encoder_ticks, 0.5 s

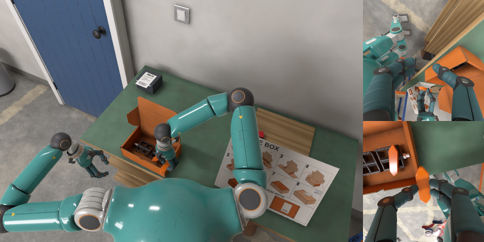R joints 133 32 -98 117 -76 64 53, 329 41 126, 0 -1 -100, -60 -80 1, 21, tips 0 -18 145, 12 19 146, -12 20 146. L joints -1 74 29 131 -73 86 35, 304 307 131, 1 -50 -87, 100 0 2, 36, tips 0 27 146, 12 -26 146, -12 -26 146. Torso joints 416. Base. Camera -242 -19 1161, 62 0 -79, 1 -100 1
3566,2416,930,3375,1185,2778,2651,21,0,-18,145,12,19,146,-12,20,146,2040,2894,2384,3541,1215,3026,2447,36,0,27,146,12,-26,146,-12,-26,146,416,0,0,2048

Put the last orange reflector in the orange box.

3511,2210,965,2934,1242,2870,2425,6,0,-5,140,12,5,142,-12,11,143,2039,2893,2386,3541,1216,3026,2447,36,0,28,146,12,-25,146,-12,-25,147,415,0,0,2048
